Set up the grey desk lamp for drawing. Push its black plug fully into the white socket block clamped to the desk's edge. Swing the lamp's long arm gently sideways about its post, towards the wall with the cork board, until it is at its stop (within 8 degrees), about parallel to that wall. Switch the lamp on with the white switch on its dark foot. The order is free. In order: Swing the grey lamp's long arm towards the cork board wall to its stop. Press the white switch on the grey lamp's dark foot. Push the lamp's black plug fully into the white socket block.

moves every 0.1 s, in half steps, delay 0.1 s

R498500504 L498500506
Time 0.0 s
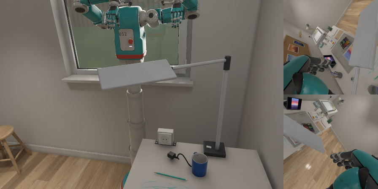C524 R469517499500600500476500403064t510492581i514569582m503570583r492570580l481569568e423489533 L536518486500600500524500597063t510508581i514431582m503430583r492430580l481431568e567506544

L504508510500496500500
L510520512498490498500
L520538515498480500500
L537562523498466500500e484606500
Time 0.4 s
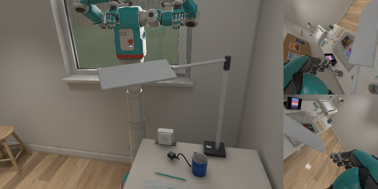C524 R469517499500600500476500403064t510492581i514569582m503570583r492570580l481569568e423489533 L538521487500600499519501598063t510508581i514431582m503430583r492430580l481431568e566516539

L545574531498458500500e489588532
L549582536498454500500e492576556
L551586536498452498500e492564570
L553590532498452498500e486558572
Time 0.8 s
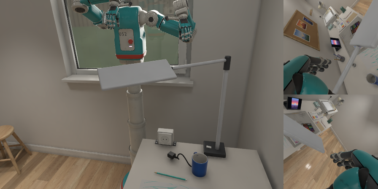C524 R469517499500600500476500403064t510492581i514569582m503570583r492570580l481569568e423489533 L548537492500600498489502599063t510508581i514431582m503430583r492430580l481431568e563536544

L545594521498462498500
L528600505498476498500
L514590496498488498500
L506568492
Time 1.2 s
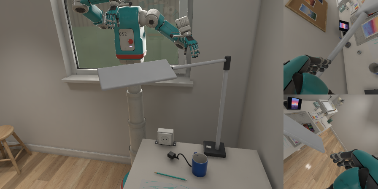C524 R469517499500600500476500403064t510492581i514569582m503570583r492570580l481569568e423489533 L556558495501600497465504594063t510508581i514431582m503430583r492430580l481431568e559548558

L500540494500500500500
L498516500
R498498506
hold
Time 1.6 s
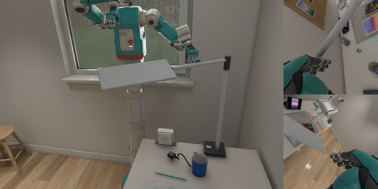C524 R469517499500600500476500403064t510492581i514569582m503570583r492570580l481569568e423489533 L557565493501600497464504593063t510508581i514431582m503430583r492430580l481431568e556552561

L498498504
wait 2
L496498504
L496496506
hold
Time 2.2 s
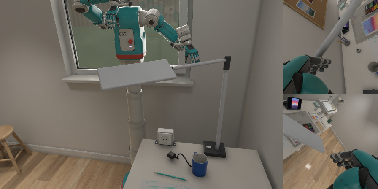C524 R469517499500600500476500403064t510492581i514569582m503570583r492570580l481569568e423489533 L557565493501600497465504593063t510508581i514431582m503430583r492430580l481431568e556552561

hold
hold
L500500492498498500500
L501502478496494498500
L503502472496492496500
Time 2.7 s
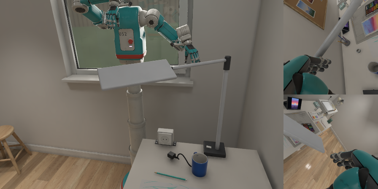C524 R469517499500600500476500403064t510492581i514569582m503570583r492570580l481569568e423489533 L557565493501600496464504593063t510508581i514431582m503430583r492430580l481431568e556552560

L503502468494492496500
L507504462490488494500
L511506452486482492500m501495499
L514508450484478492500m501494499
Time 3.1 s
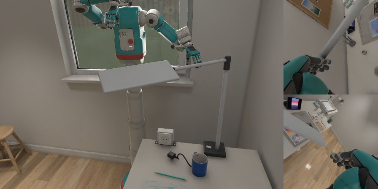C524 R469517500500600500476500403064t510492581i514569582m503570583r492570580l481569568e423489533 L558566485505600492458510590063t510508581i514431582m502434583r492430580l481431568e556552554

L516508449484478491500m500493499
L519506453484478491500
L521506457484478491500m500494498
L525506459484478489500
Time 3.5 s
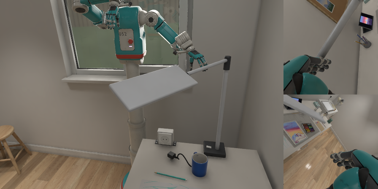C524 R469517499500600500476500403064t510492581i514569582m503570583r492570580l481569568e423489533 L562568474513597482445522580063t510508581i514431582m502431583r492430580l481431568e553553547

L529506461486480486500m501495498
L531504463486480486500
L533504463486478488500
L537504465488478486500
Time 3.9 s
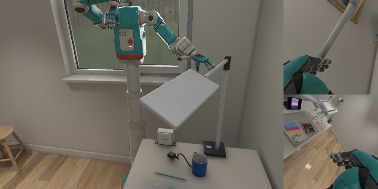C524 R469517499500600500476500403064t510492581i514569582m503570583r492570580l481569568e423489533 L568570465525593474436536568063t510508581i514431582m503431583r492430580l481431568e548554539

L537506469490480486500m500494499
L533504475490482488500
L529502481490484488500
L524500487492488490500
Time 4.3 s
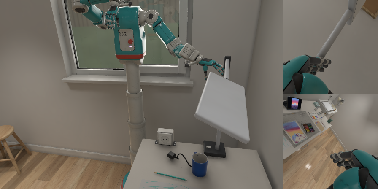C524 R469517499500600500476500403064t510492581i514569582m503570583r492570580l481569568e423489533 L576571457537589472430547554063t510508581i514431582m503429583r492430580l481431568e544552531

L520500493496490492500m500496499
L518500495496490494500m500497499
L516500496496492494500
Lm500498499
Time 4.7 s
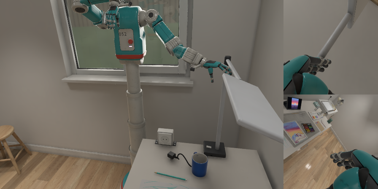C524 R469517499500600500476500403064t510492581i514569582m503570583r492570580l481569568e423489533 L581572454545585471429553546063t510508581i514431582m503429583r492430580l481431568e542549526

hold
hold
L489500516m499495499r500498499
L475506531r500497499
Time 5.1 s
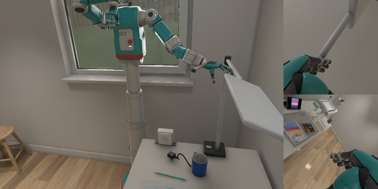C524 R469517499500600500476500403064t510492581i514569582m503570583r492570580l481569568e423489533 L582572453547584471429555544063t510508581i514431582m503431583r492431581l482432568e541548525

L464516555502500506500m499499500r500499500
L462522575506502510500m500503501e514536568
L479528591510504516500e524526577
L501532598515504522500e530514579
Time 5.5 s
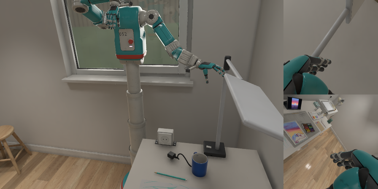C524 R470517499500600500476500403064t510492581i514569582m503570583r492570580l481569568e423489533 L577575463543586473427551546063t510508581i514431582m502428582r492429580l481431568e543556536

L513536600517504523500e530504579
L517536596517506525500
L517534592517506525500
L513532586515504522500
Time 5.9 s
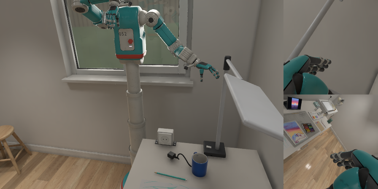C524 R469517499500600500476500403064t510492581i514569582m503570583r492570580l481569568e423489533 L578583483528594481422533553063t510508581i514431582m502430583r492429580l481431568e549557554

L508524570510502516500
L506516550508502512500
L503508526
hold
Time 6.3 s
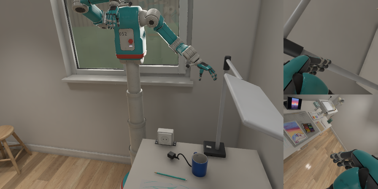C524 R469517499500600500476500403064t510492581i514569582m503570583r492570580l481569568e423489533 L580589497515598489420518558063t510508581i514431582m502430583r492429580l481431568e551555565

hold
hold
L498498504
hold
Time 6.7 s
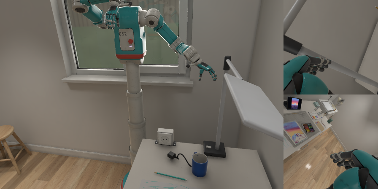C524 R469517499500600500476500403064t510492581i514569582m503570583r492570580l481569568e423489533 L581589498514598490420517558063t510508581i514431582m502430583r492429580l481431568e551555566

hold
L496498506
hold
hold
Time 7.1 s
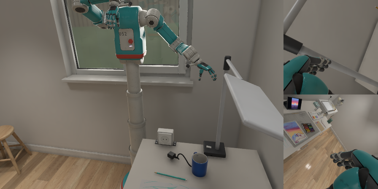C524 R469517499500600500476500403064t510492581i514569582m503570583r492570580l481569568e423489533 L581589498514598490420517558063t510508581i514431582m502430583r492429580l481431568e551555566

hold
R498500504 L498500502
R498506504e502508498 L498504502e500508496
R496512504e502518498 L498512504e496520494
R496520504e502524498 L498518504e492530494
R498526504e502530498 L498526504e492536494
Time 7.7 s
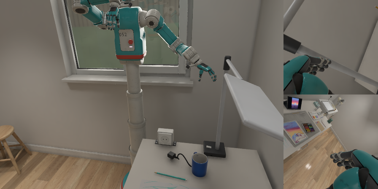C524 R469518499500600500476500403064t510492581i514569582m503570583r492570580l481569568e423491533 L581591498514598490420517558063t510508581i514431582m502430583r492429580l481431568e551557566

R498534504e502536498 L498532502e492544494
R498540504e502544498 L500538502e492550492
R498546504e502548496 L498544504e490552494
R498550504e500550496 L498552504e490552494
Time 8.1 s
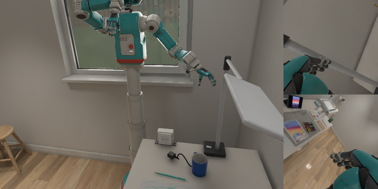C524 R469526499500600500476500403064t510492581i514569582m503570583r492570580l481569568e423498533 L581598498514598490420517558063t510508581i514431582m502430583r492429580l481431568e549566566

R498550504e500548496 L498552502e490552492
R498548504e500548496 L498548502e492550492
R498544504e502544498 L498542504e494546494
R498542504e502542498 L498538504e496544494
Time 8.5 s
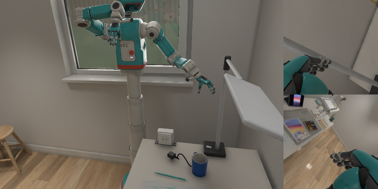C524 R469536499500600500476500403064t510492581i514569582m503570583r492570580l481569568e422508532 L581609498514598490420517558063t510508581i514431582m502430583r492429580l481431568e547577565

R498538504e502542498 L498536504e498544494
R498540504e502544498 L498538502e498546494
R498542502e500546498 L498542502e496548494
R496544502e500546498 L498544504e496548494
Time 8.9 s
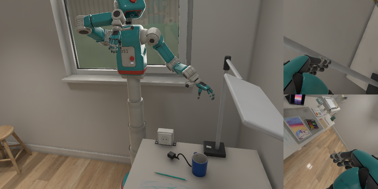C524 R469545499500600500476500403064t510492581i514569582m503570583r492570580l481569568e422517532 L581618498514598490420517558063t510508581i514431582m502430583r492429580l481431568e546586565

R496542504e500546498 L498542504e496546496
R498542504e502546496 L498542502e496546494
R498542504e502544496 L498540502e496546494
R498540504e502542498 L500540504e498544494
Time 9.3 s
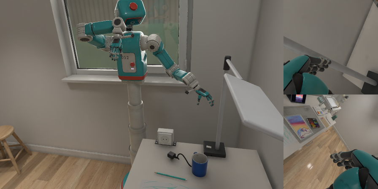C524 R469555499500600500476500403064t510492581i514569582m503570583r492570580l481569568e422527531 L581627498514598490420517558063t510508581i514431582m502430583r492429580l481431568e545596564

R498540504e502542498 L498538504e498544496
R498542504e502544496 L498542502e496546494
R498542504e500546496 L498542502e496546494
R498542502e500544496 L498540502e498544494
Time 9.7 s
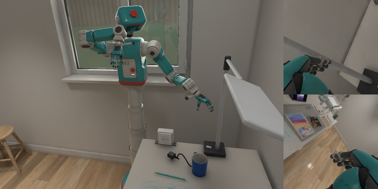C524 R469564499500600500476500403064t510492581i514569582m503570583r492570580l481569568e422536531 L581636498514598490420517558063t510508581i514431582m502430583r492429580l481431568e544606564

R498540502e502542498 L498538504e498544496
R498542504e500544498 L498540504e496546494
R498542504e500546496 L498540502e498546494
R498542504e500546496 L498542502e498546494
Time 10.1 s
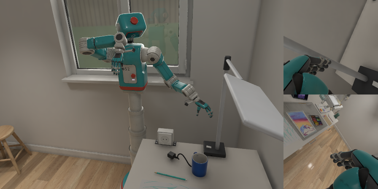C524 R469573499500600500476500403064t510492581i514569582m503570583r492570580l481569568e422545531 L581645499514598490420517558063t510508581i514431582m502430583r492429580l481431568e543615564

R498544504e500546496 L500544502e496546494
R498542504e500544496 L500540502e496544494
R498540502e500542496 L498540502e498544494
R498540502e500544496 L498540504e498544496
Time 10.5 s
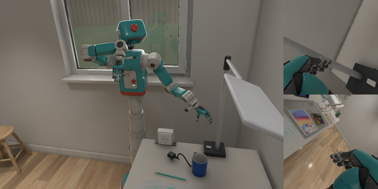C524 R469582499500600500476500403064t510492581i514569582m503570583r492570580l481569568e422554530 L581654498514598490420517558063t510508581i514431582m502430583r492429580l481431568e542625563

R498542504e500544496 L498540504e496544494
R498540504e500542496 L498538502e496544494
R498540504e500544496 L498540502e496544494
R498540504e500544496 L498540502e496544494
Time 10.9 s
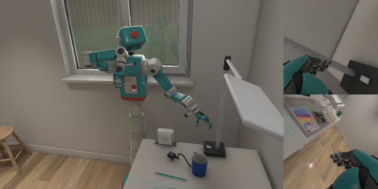C524 R469591499500600500476500403064t510492581i514569582m503570583r492570580l481569568e422563530 L581663498514598490420517558063t510508581i514431582m502430583r492429580l481431568e541634563

R498540502e500542496 L498540502e496544494
R498540502e500542496 L498538502e498544494
R498540504e500544496 L500538504e498544494
R498540504e500544496 L500540504e496546494
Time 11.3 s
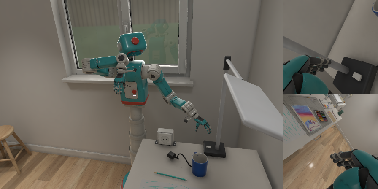C524 R469599499500600500476500403064t510492581i514569582m503570583r492570580l481569568e422572529 L580672498514598490420517558063t510508581i514431582m502430583r492429580l481431568e540644563

R498536504e502542496 L498536502e496546492
R498530504e502540496 L498530502e498544492
R498524504e502532498 L498522502e498534494
R500516502e502520498 L498516502e496524494
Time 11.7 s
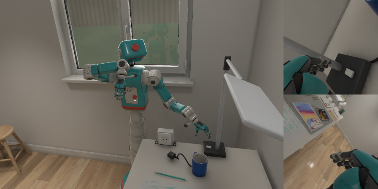C524 R469607499500600500476500403064t510492581i514569582m503570583r492570580l481569568e422580528 L581679498514598490420517558063t510508581i514431582m502430583r492429580l481431568e539653562

R498508502e502510498 Le494512492
hold
R498500504
hold
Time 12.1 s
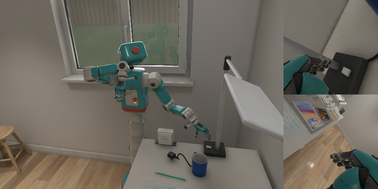C524 R469609499500600500476500403064t510492581i514569582m503570583r492570580l481569568e422583528 L581682498514598490420517558063t510508581i514431582m502430583r492429580l481431568e539656561

hold
hold
L496510502500502500500
L494520500
L494530500
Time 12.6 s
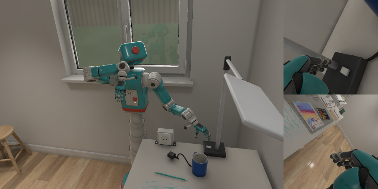C524 R469609499500600500476500403064t510492581i514569582m503570583r492570580l481569568e422583528 L580683498514598490421517558063t510508581i514431582m502430583r492429580l481431568e538656561

L494534500
L496534500
L498530500
L498524502
